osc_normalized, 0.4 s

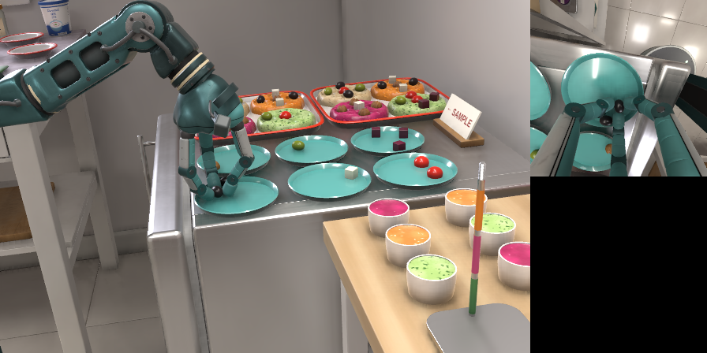R 412 32 871, 0 0 -100, -99 11 0, 16, tips 0 -16 153, 15 9 153, -14 8 154. Base. Camera 601 -752 1235, -14 90 -41, 99 11 -8

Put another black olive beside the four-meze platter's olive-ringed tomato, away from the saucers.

[0.003, 0.008, 0.090, 0.000, 0.000, 0.000, 0.99, 0.000, 0.016, -0.005, -0.020, -0.013, -0.011, 0.021, -0.014, -0.011, 0.000, 0.000, 0.000]
